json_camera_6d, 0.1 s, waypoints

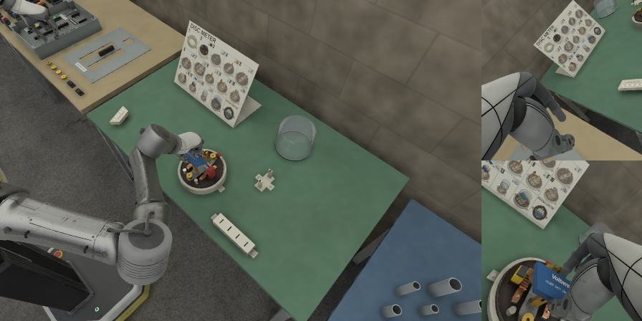R -174 -18 1057, 0 55 84, 72 -58 37, 21, tips 14 25 134, 17 76 135, 7 48 68, -11 47 60. L -756 -489 1171, -1 54 84, -96 24 -16, 12, tips 15 -31 134, 16 -71 135, 7 -47 80, -11 -43 71. Base. Camera 1044, 1 -54 -84
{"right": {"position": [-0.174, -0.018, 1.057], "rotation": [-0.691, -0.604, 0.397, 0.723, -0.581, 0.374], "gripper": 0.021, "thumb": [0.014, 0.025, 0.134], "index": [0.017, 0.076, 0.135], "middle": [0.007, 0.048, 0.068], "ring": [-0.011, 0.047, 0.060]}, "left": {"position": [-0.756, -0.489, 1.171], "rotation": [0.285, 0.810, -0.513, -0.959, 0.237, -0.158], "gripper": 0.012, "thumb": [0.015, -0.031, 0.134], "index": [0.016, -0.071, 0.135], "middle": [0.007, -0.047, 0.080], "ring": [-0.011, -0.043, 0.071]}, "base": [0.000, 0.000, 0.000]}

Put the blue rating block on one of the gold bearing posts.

{"right": {"position": [-0.175, -0.017, 1.059], "rotation": [-0.698, -0.596, 0.398, 0.716, -0.583, 0.382], "gripper": 0.006, "thumb": [0.015, 0.038, 0.131], "index": [0.018, 0.062, 0.132], "middle": [0.007, 0.048, 0.068], "ring": [-0.011, 0.047, 0.060]}, "left": {"position": [-0.756, -0.489, 1.171], "rotation": [0.285, 0.810, -0.513, -0.959, 0.237, -0.158], "gripper": 0.012, "thumb": [0.015, -0.032, 0.134], "index": [0.017, -0.072, 0.135], "middle": [0.007, -0.047, 0.080], "ring": [-0.011, -0.043, 0.070]}, "base": [0.000, 0.001, 0.000]}
